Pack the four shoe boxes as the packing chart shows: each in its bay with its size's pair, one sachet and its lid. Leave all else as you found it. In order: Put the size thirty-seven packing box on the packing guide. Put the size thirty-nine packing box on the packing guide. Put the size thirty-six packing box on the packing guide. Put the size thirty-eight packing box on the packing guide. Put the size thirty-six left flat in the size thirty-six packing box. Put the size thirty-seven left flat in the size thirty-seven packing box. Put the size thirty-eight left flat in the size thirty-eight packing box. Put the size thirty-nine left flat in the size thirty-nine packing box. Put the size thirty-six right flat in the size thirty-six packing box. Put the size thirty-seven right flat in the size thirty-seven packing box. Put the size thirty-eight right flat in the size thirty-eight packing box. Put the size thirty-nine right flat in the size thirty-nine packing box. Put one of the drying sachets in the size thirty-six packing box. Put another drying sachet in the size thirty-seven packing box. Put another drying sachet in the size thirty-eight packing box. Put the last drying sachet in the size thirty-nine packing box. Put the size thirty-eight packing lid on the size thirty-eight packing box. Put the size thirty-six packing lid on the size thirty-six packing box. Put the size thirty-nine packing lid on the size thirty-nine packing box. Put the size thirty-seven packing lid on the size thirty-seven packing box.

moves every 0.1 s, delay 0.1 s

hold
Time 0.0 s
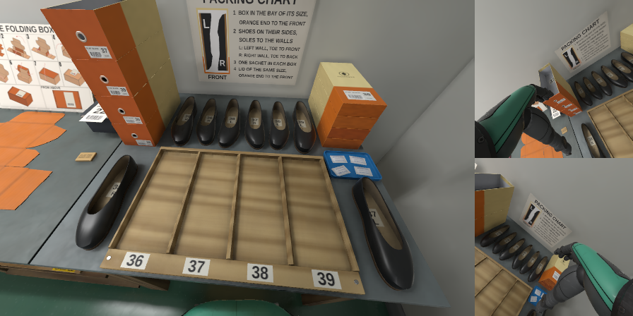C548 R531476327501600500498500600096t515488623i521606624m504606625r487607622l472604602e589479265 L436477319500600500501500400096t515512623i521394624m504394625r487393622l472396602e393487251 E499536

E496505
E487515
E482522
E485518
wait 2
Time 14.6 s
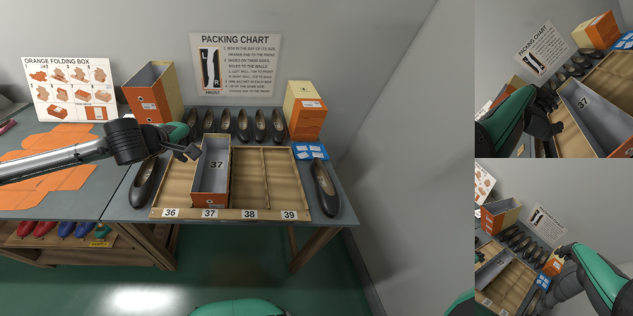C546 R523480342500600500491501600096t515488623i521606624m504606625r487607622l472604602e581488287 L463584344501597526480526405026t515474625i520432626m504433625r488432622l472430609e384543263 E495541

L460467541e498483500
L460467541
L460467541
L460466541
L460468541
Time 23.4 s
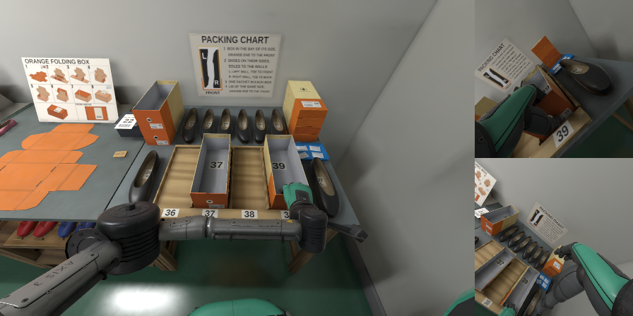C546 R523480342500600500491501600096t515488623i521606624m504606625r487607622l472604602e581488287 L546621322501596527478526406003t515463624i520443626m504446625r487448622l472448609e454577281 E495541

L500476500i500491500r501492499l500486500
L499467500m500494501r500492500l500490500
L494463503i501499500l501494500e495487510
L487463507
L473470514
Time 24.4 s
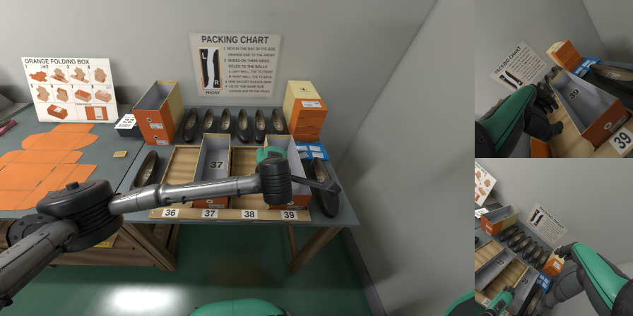C546 R523480342500600500491501600096t515488623i521606624m504606625r487607622l472604602e581488287 L523596333501596527478527406026t515474624i521433625m504433626r487432622l473430609e432568286 E495541

L443487529e454487489
L443487529e457486486
L442488528e460485484
L442488528e463485483
L443486529e468484483
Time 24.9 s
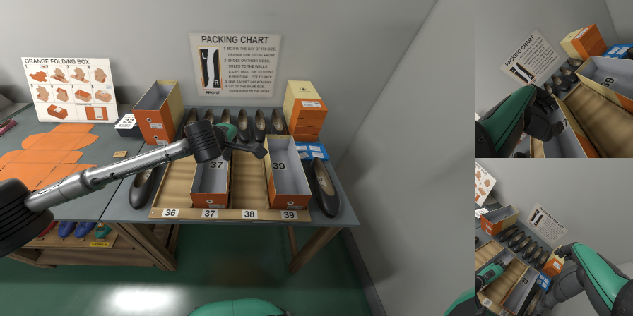C546 R523480342500600500491500600096t515488623i521606624m504606625r487607622l472604602e581488287 L492589349501597526479526406026t515474624i521433625m504433626r487432622l473430609e407561279 E495541

L443487529500499500500e472485483
L442487529e476485484
L442488528e479486485
L443487528e483486488
L443487528501499500500
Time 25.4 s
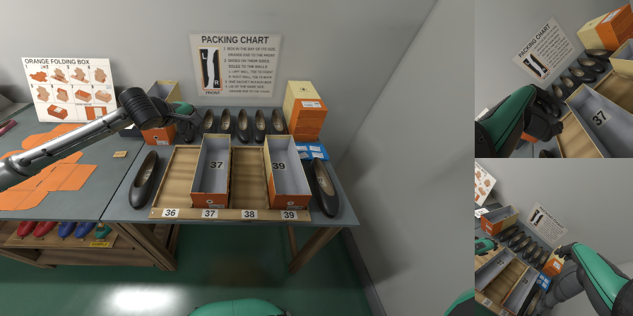C546 R523480342500600500491501600096t515488623i521606624m504606625r487607622l472604602e581488287 L461582365501597526479526406026t515474624i521433625m504433626r487432622l473430609e393553270 E495541

L442487529
L443488529
L448491533
L454497538
L463504543
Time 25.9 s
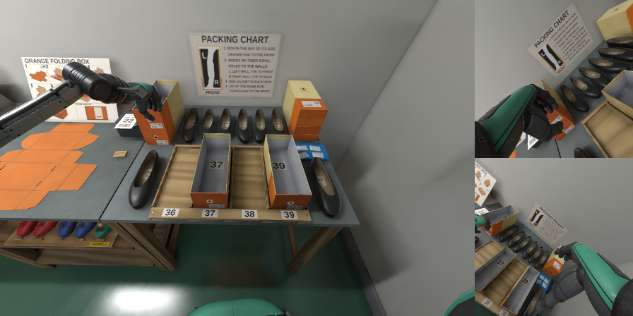C546 R523479342501600500491500600096t515488623i521606624m504606625r487607622l472604602e581488287 L430576381501596527480526406026t515474624i521433625m504433626r487432622l473430609e389548269 E495541

L471508544
L481509536500499501500
L490507524
L496503512
hold
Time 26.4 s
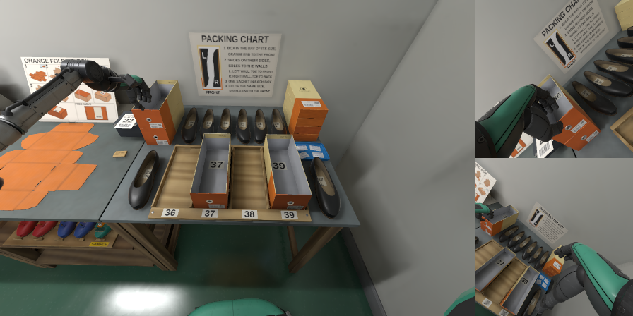C546 R523480342501600499491501600096t515488623i521606624m504606625r487607622l472604602e581487286 L415579400501597526481526405026t515474624i521433625m504433626r487432622l473430609e402546281 E495541

hold
hold
hold
hold
L501505501t500496500i500504500m500506499r500505500l500504500
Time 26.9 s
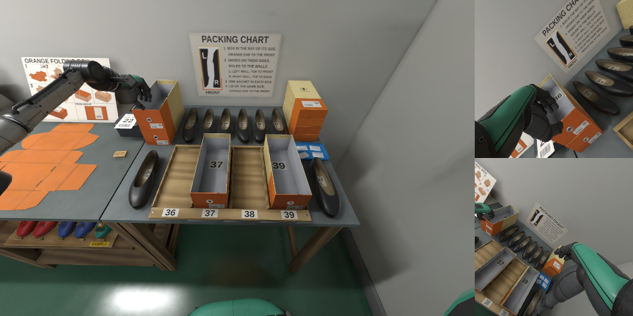C546 R523480342501600500491501600096t515488623i521606624m504606625r487607622l472604602e581488287 L415580402500596527481526405026t515474624i521433625m504433626r487432622l473430609e403546282 E495541

L501511502500501500500
L502520502i500504500m500505500r500505500l500505500
L502528502t500497500i500504500m500504500r500505500l500504500
L501532501t500497500i500504500m500504500r500505500l500504500e505509500
L500532500i500504500m500505500r500505500l500504500
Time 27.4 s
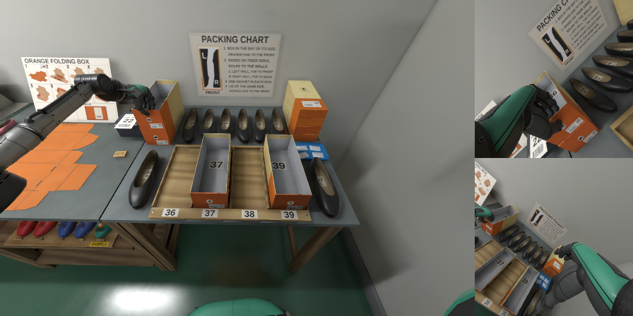C546 R523480342501600500491501600096t515488623i521606624m504606625r487607622l472604602e581488287 L416590403500596526480526406016t515469624i521438625m504439625r487439622l473436609e406549283 E495541

L500526500t499497500i500504500m500505500r500506500l500504500
L500519500t499497500i500504500m500505500r500505500l500504500
L500509500t500497500i500504500m500505500r500506500l500504500
L501503500t500496500i500505500m500505500l500504500
Lt500496500i500505500r500503500l500504500
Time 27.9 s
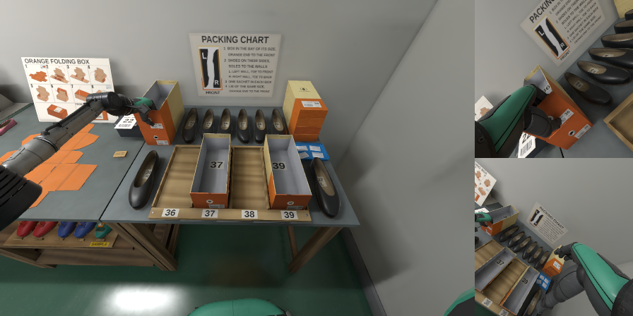C546 R523480342501600499491501600096t515488623i521606624m504606625r487607622l472604602e581488287 L416600403500596527480526406005t515465624i521444625m504447625r487447622l472442609e409553284 E495541

Lt500496500i500505500l500504500
Lt500496500i500501500l500503500
Lt501494498i499504498m500502499r500504500l500506500
L500499499t502486494i499508496m500504498
L500497500t502480491i499512495m501506497
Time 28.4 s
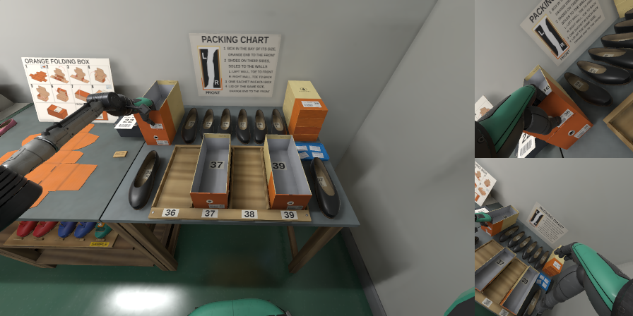C546 R523480342500600500491501600096t515488623i521606624m504606625r487607622l472604602e581488287 L416601403500596526480526406000t515462624i521447626m504449625r487451622l472449609e409553284 E495541

L500491500t502481492
L503483498m501506497r501504498
L511479492
L522479484l501501500
L536485474
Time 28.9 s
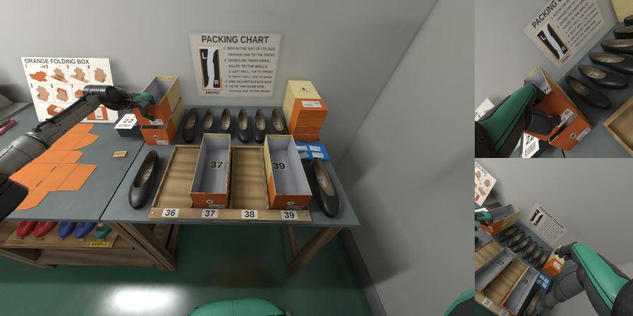C546 R523480342500600499491501600096t515488623i521606624m504606625r487607622l472604602e581488287 L419594400500596526480526406000t516461623i522448625m504450625r487453622l472451609e405552282 E495541

L546491466
L547497458
L542500452e479504477
L531503444500501499500e476503472
L522504438e474502466
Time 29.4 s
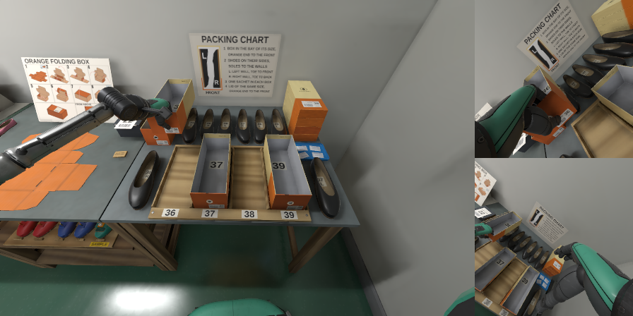C546 R523480342500600499491501600096t515488623i521606624m504606625r487607622l472604602e581488287 L441590379500596527480527406000t516461623i522448625m504451625r487453622l473452609e394554271 E495541

L516505434e475500464
L513506433e478498464
L512507435e480495465
L512505441e484492470
L509504455
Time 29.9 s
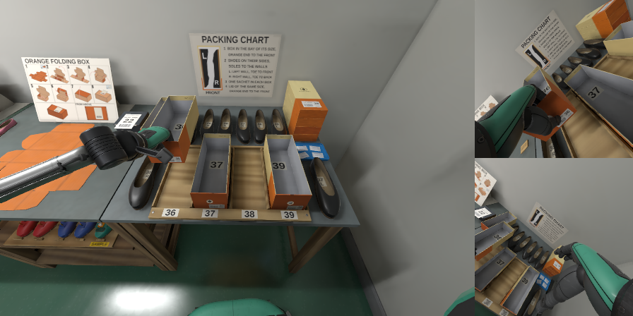C546 R523480342500600499491501600096t515488623i521606624m504606625r487607622l472604602e581488287 L450593344501596528480527406000t516461623i522448625m504451625r487453622l473452609e381553252 E495541

L506503470
L503502485
hold
L500500500500500500500
hold
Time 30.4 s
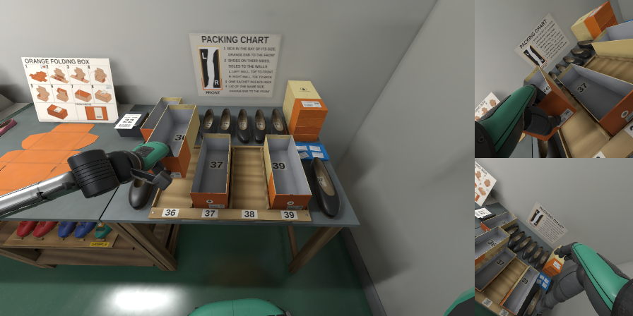C546 R523480342500600499491501600096t515488623i521606624m504606625r487607622l472604602e581488287 L452594333501596527480526406000t516461623i522448625m504451625r487453622l473452609e378551245 E495541

L500499500
hold
Lt500481493m500505498
L500502497501500501500
L500507492
L500516487502500501500
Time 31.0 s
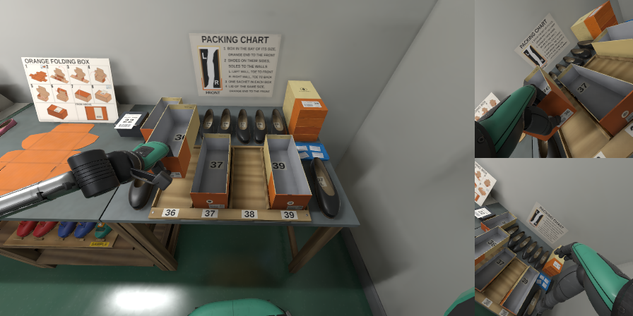C546 R523480342501600500491501600096t515488623i521606624m504606625r487607622l472604602e581488287 L452595333501596527479527406000t516461624i522448625m504451625r487453622l473452609e378551245 E495541

L500527484
L499535483501500501500
L500537485
L500535489
L500530494
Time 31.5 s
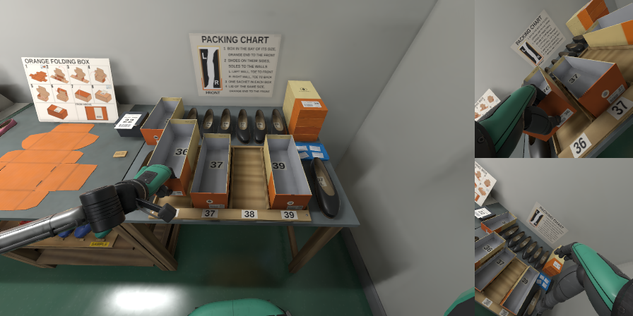C546 R523480342500600500491501600096t515488623i521606624m504606625r487607622l472604602e581488287 L452610325499596529479528406000t516461624i522448625m504451625r487453622l473452609e378555240 E495541

L500523497
L500516499
L500510500
L500506500
L500503500
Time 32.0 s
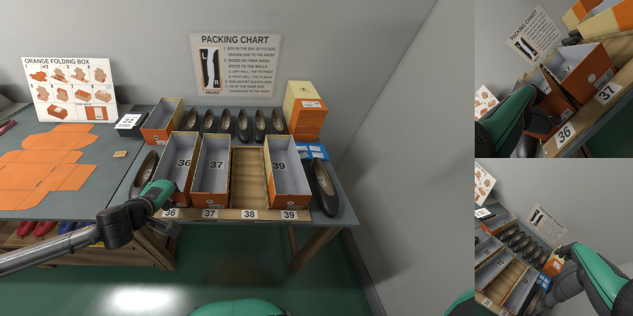C546 R523480342500600500491501600096t515488623i521606624m504606625r487607622l472604602e581488287 L452621324499596529479528406000t516461624i522448625m504451625r487453622l473452609e379559239 E495541

hold
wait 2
L500500499
hold
L501500499499501500500
L501501499498501500500
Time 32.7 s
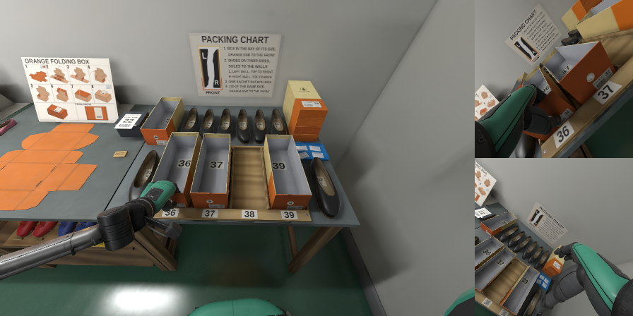C546 R523480342501600499491501600096t515488623i521606624m504606625r487607622l472604602e581488287 L452622324499596528479528406000t516461624i522448625m504451625r487453622l473452609e379560239 E495541

hold
Li498512495m501505497
hold
hold
L500499499
L500498499
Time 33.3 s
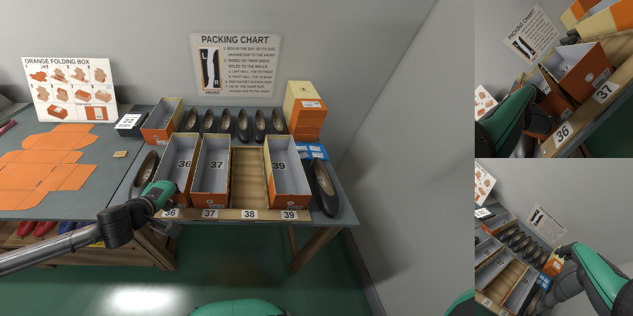C546 R523480342500600500491501600096t515488623i521606624m504606625r487607622l472604602e581488287 L452622323500596527478526406000t516461624i521447626m505450625r487453622l473452609e379559239 E495541

L499498501
L499498501500500500500
L499500501499500500500
L500502500
hold
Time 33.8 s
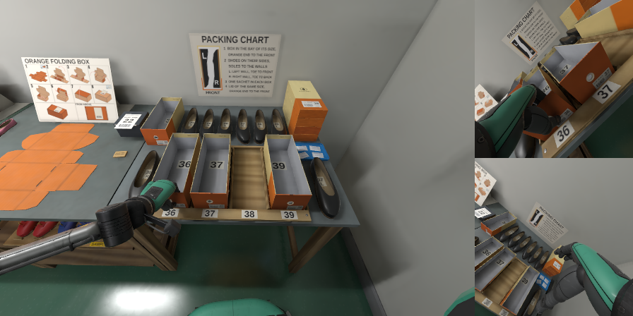C546 R523480342500600500491501600096t515488623i521606624m504606625r487607622l472604602e581488287 L452622324500597526478525406000t516461624i521448625m505450625r487453622l473452609e379559239 E495541

hold
Lt499486494i499509496m500504497r501502499
L500500500t500495498i500503499m500502499r500501500
Lt500501500i500499500m500499500r500499500l500499500
Lt500501500i500499500m500499500r500499500l500498500
L500499500t500502500i500498500m500498500r500498500l500497500
L500498500t500502500i500498500m500498500r500497500l500497500
L500493500t500506500i500493500m500493500r500493500l500493500
L500487500t500511501i500489500m500488500r500485501l499484501e497491502
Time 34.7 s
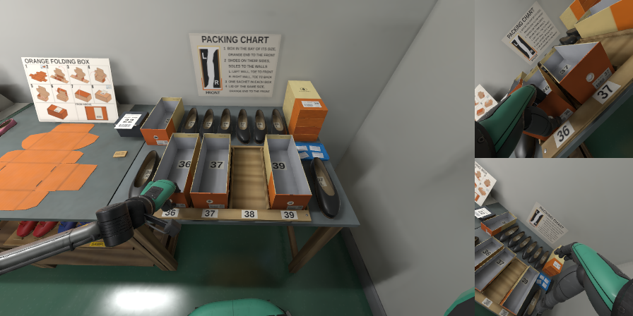C546 R523480342501600500491501600096t515488623i521606624m504606625r487607622l472604602e581488287 L452621324500597526478525406003t516464624i521444626m505447625r487450622l473448609e379559239 E495541

L500476500i500489500m500488500r500481501l499486500
L500467501t500506500m499490500r500487500l500491500
L498463505499500500500l500494499
L495464512l500496500
L488472527500500500500r500500499
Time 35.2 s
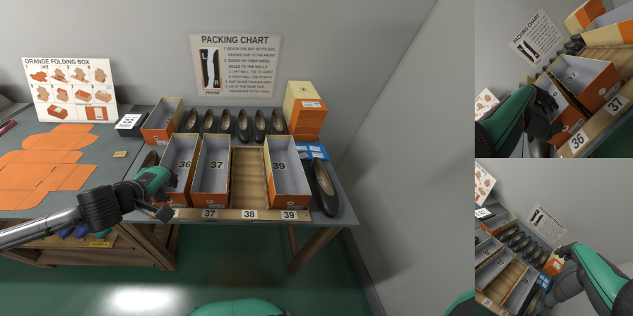C546 R523480342500600500491500600096t515488623i521606624m504606625r487607622l472604602e581488287 L451606325500597525478525406026t516474624i521433626m504433625r487432622l472432609e377553240 E495541

L481481541
L476488551
L474492556501499499500
L473493559e510502525
L472493559
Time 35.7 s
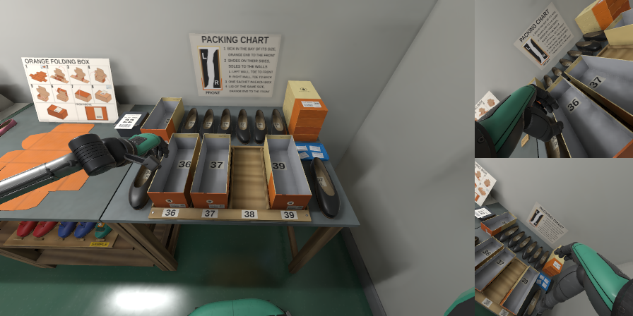C546 R523480342501600500491500600096t515488623i521606624m504606625r487607622l472604602e581488287 L440598350500597525479525405026t516474624i521433626m504432625r487432621l472430609e379552247 E495541

L472493559501499500500
L472495558
L473499558
L473504557
L475511554502499500500
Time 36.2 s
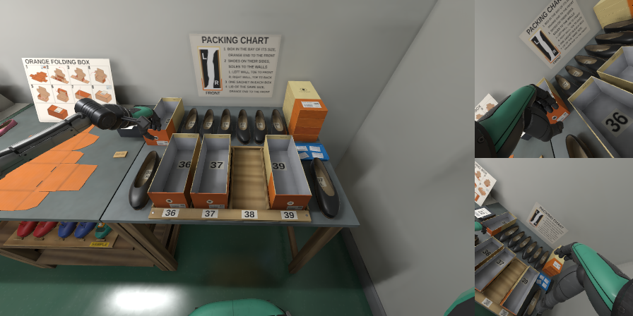C546 R523480343501600500491500600096t515488623i521606624m504606625r487607622l472604602e581488287 L425596382501597525480525405026t516474624i521433626m504432625r487432621l472430609e388553265 E495541

L478515549
L483514537
L488510524
L493506512
hold
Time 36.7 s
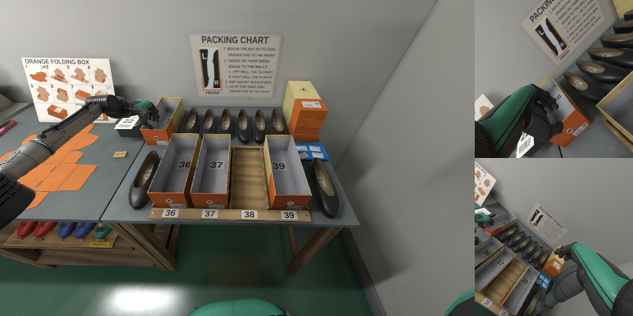C546 R523480343501600500491501600096t515488623i521606624m504606625r487607622l472604602e581488287 L415602402501596526480526406026t516474624i521433626m504432625r487432621l472430609e406554282 E495541

hold
hold
hold
hold
L501505500t499496500i500506499m500505500r500504500l500505500
L501511500
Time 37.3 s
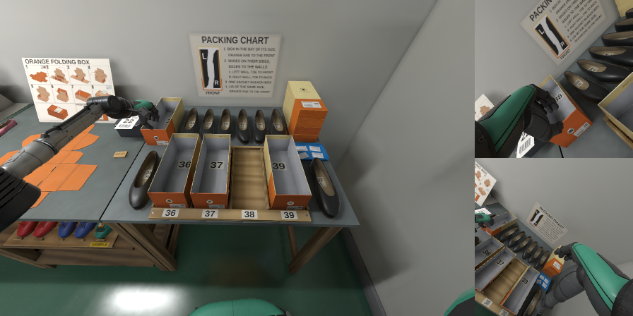C546 R523480343500600500491501600096t515488623i521606624m504606625r487607622l472604602e581488287 L415602402500596527480527406026t516474624i521433626m504432625r487432621l472430609e408554283 E495541

L502520499500501500500i500506500m500505500r500504500l500505500
L502527499t500496500i500504500m500505500r500504500l500506500
L500531500i500504500m500505500r500504500l500505500
L500531501t500497500i500505500m500505500r500504500l500506500
L501525501t500496500i500504500m500505500r500505500l500506500
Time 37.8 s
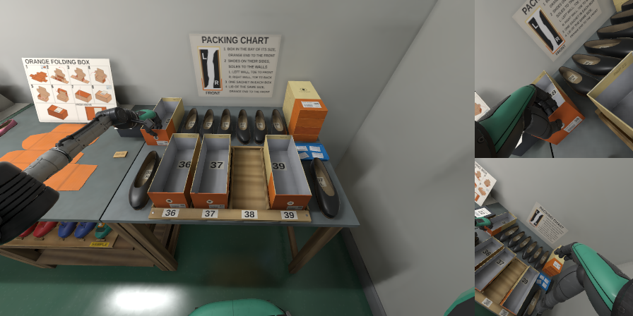C546 R523480343501600500491501600096t515488623i521606624m504606625r487607622l472604602e581488287 L416614402501596527480526406013t515468624i521440625m504440625r487438621l472439609e413558285 E495541

L501519500t500496500i500504500m500505500r500505500l500506500
L500511499t500496500i500505500m500505500r500505500l501505500
L500504499t500496500i500505500m500505500r500505500
Lt500496500r500505500
Lt500499500i500502500m500501500r500505500l500502500
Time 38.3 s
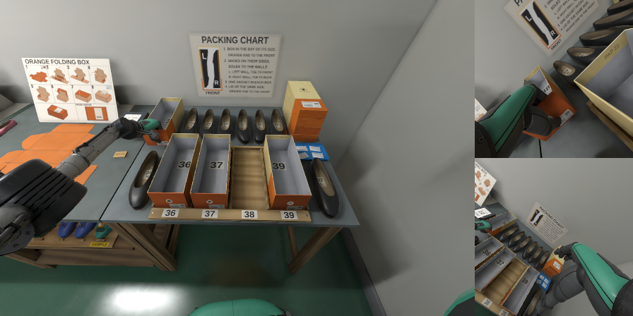C546 R523480343500600500491501600096t515488623i521606624m504606625r487607622l472604602e581488287 L416623402501596527480527406002t515463624i521446626m504447625r487445621l473446609e421559288 E495541

Lt501492497i499505498m500501499r500506500l500504500
Lt502484494i499509496m500503498
Lt502479491i499512494m500504497
L500498500t502481492
L500493501t502481492i499512495m501505497r501504498
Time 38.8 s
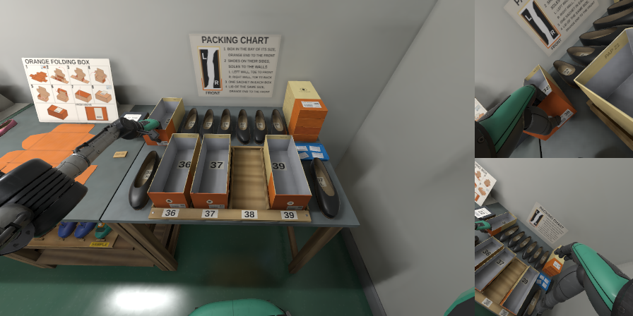C546 R523480343501600499491501600096t515488623i521606624m504606625r487607622l472604602e581488287 L416623402500596527480526406000t516461624i521448625m504449625r487451622l473450609e421559288 E495541

L500486500t501482493m501505498
L502472498e469495489
L504461495i499513495
L510453491
L516449487
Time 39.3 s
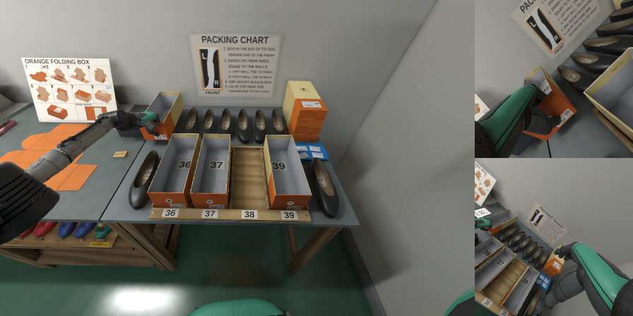C546 R523480343500600499491501600096t515488623i521606624m504606625r487607622l472604602e581488287 L417612402500596527480526406000t516461624i522448625m504450625r487452622l473451609e411557283 E495541

L526457481
L536469474
L545484468
L552495464
L555500462e493505491
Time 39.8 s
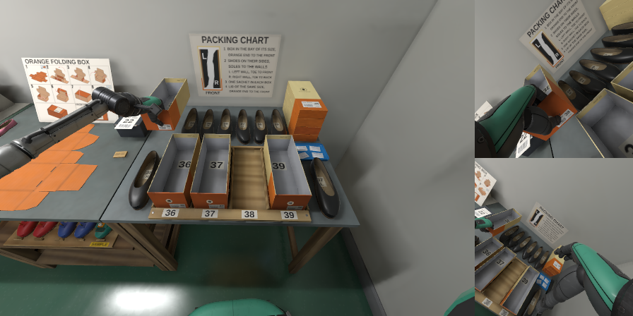C546 R523480343500600499491501600096t515488623i521606624m504606625r487607622l472604602e581488287 L432593390500596527480527406000t516461624i523448626m504450625r487452622l473451609e396552275 E495541

L556500462e497506495
L555500462e502508499
L556501462e507510502
L556500462
L556500462
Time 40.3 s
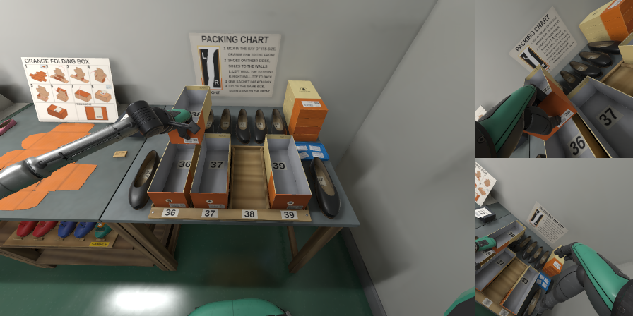C546 R523480342501600499491501600096t515488623i521606624m504606625r487607622l472604602e581488287 L462594369501596527480527406000t516461624i523448626m504450625r487452622l473451609e396556272 E495541

L555500462
L555500462e524512513
L555501462e528511515
L554500462e533512516
L552500463500500500500e536512514
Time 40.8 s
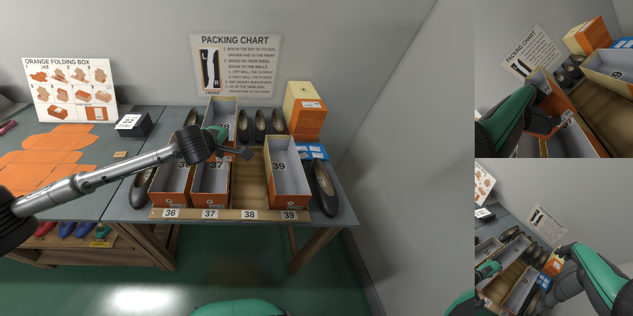C546 R523480343501600499491501600096t515488623i521606624m504606625r487607622l472604602e581488287 L492594349501596527480527406000t516461624i523448626m504450625r487452622l473451609e407563278 E495541

L548500467e537511512
L536500475e530507509
L524501483
L511500492
L503500497
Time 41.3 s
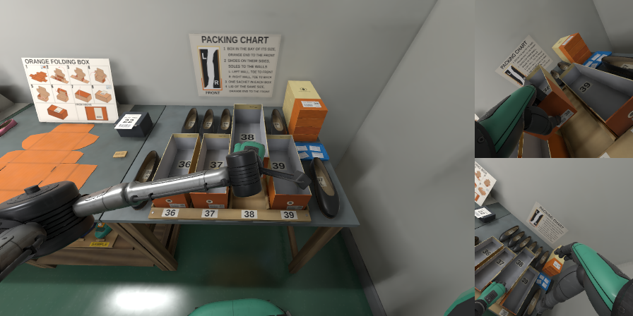C546 R523480342500600499491501600096t515488623i521606624m504606625r487607622l472604602e581488287 L514594334501596527480526406000t516461624i523448626m504450625r487452622l473451609e424568284 E495541

hold
hold
L500504494501499500500
L501510489502498501500
L501521484
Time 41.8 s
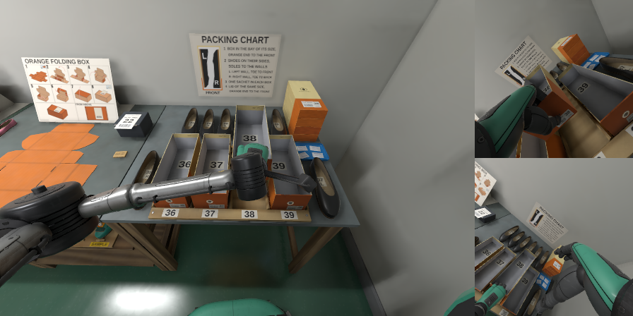C546 R523480342501600500491501600096t515488623i521606624m504606625r487607622l472604602e581488287 L515595332501596527480527406000t516461624i523448626m504450625r487452622l473451609e425569284 E495541

L500530483501499501500
L500536484e499513491
L500537487e499511491
L500532491e499510492
L500526495e500508493
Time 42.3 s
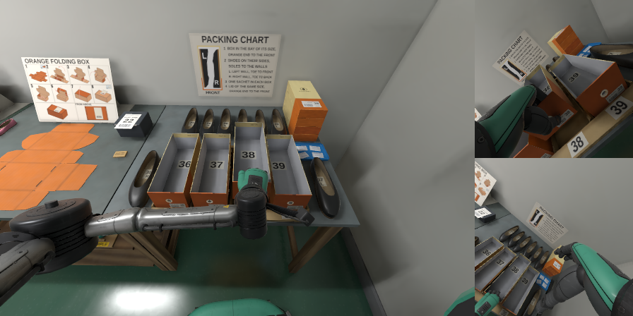C546 R523480342500600499491501600096t515488623i521606624m504606625r487607622l472604602e581488287 L515611324499596528482527406000t516461624i523448626m504450625r487452622l473451609e425575280 E495541

L500519498e500506495
L500514499t500481492i497513494m500503498r501504498e500504497
L500509500
L500504500
L500501500
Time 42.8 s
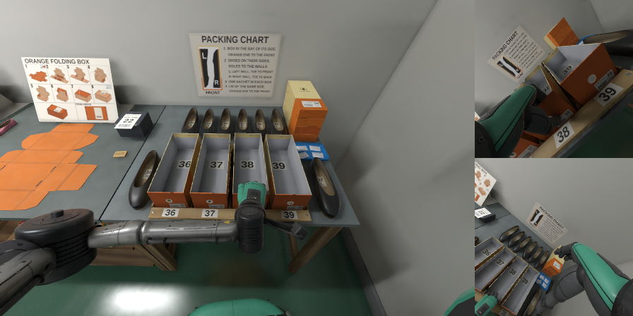C546 R523480342500600499491501600096t515488623i521606624m504606625r487607622l472604602e581488287 L515621323499596528482527406000t516461624i521448625m504450624r488452622l473451609e425578277 E495541

hold
hold
Rt500505501i500495501m500494500r500495500l500496502 Lt500490497i500506498m500502500r501502499
Rt500511501i500489501m500489500r500489500l500492504 Lt500501500i500501500m500501500r500501500
Rt500511501i500488501m500488500r500488500l500492504 L500499500i500499500m500499500r500499500l500499500
